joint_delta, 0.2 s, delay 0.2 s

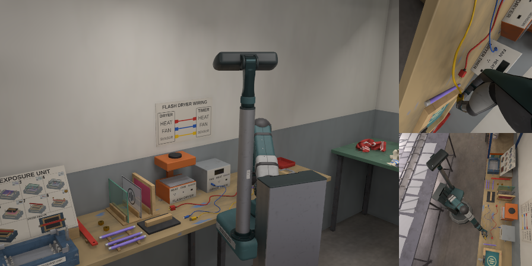R joints 21 51 108 -42 -93, 657 -269 87, 46 -82 -33, 77 56 -31, 2, tips 15 35 124, 16 59 125, 7 44 64. Torso joints 704. Base. Camera -1131 736 936, 91 -33 -26, -34 -94 1

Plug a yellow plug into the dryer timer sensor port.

R457508439615237498t501513496i502487496m500501498
